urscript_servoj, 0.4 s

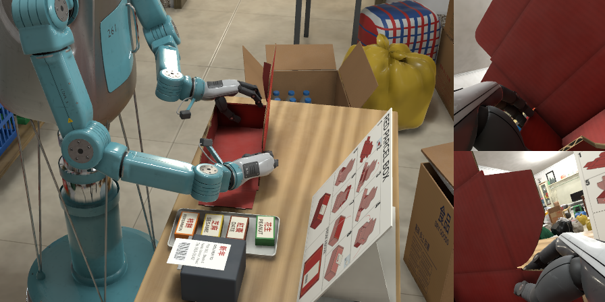R joints 19 12 -8 70 96 -50 -25, 517 -102 47, -1 92 -40, 98 9 18, 0, tips 19 40 123, 21 52 125, 4 49 124. L joints 24 16 -73 102 126 93 -93, 444 91 59, 57 24 -78, -75 -24 -62, 56, tips 15 -13 125, 21 -87 125, 4 -82 125. Torso joints 328. Base. Camera 711 -1530 1020, -16 82 -55, 98 19 0
servoj([0.3248, 0.2173, -0.1368, 1.2148, 1.6687, -0.8659, -0.4370]) # right
rq_move(255) # right
set_thumb([0.019, 0.040, 0.123]) # right
set_index([0.021, 0.052, 0.125]) # right
set_middle([0.004, 0.049, 0.124]) # right
servoj([0.4134, 0.2774, -1.2655, 1.7724, 2.1973, 1.6247, -1.6311]) # left
rq_move(106) # left
set_thumb([0.015, -0.013, 0.125]) # left
set_index([0.021, -0.087, 0.125]) # left
set_middle([0.004, -0.082, 0.125]) # left
set_torso([0.328])
set_base([0.000, 0.000, 0.0000])

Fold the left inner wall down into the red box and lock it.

servoj([0.3210, 0.2176, -0.1406, 1.2043, 1.6596, -0.8656, -0.4419]) # right
set_thumb([0.021, 0.074, 0.103]) # right
set_index([0.019, 0.025, 0.110]) # right
set_middle([0.005, 0.037, 0.117]) # right
servoj([0.4048, 0.2866, -1.2495, 1.8328, 2.2389, 1.6523, -1.6866]) # left
rq_move(123) # left
set_thumb([0.015, -0.017, 0.125]) # left
set_index([0.021, -0.085, 0.125]) # left
set_middle([0.004, -0.080, 0.125]) # left
set_torso([0.327])
set_base([0.000, 0.000, 0.0001])
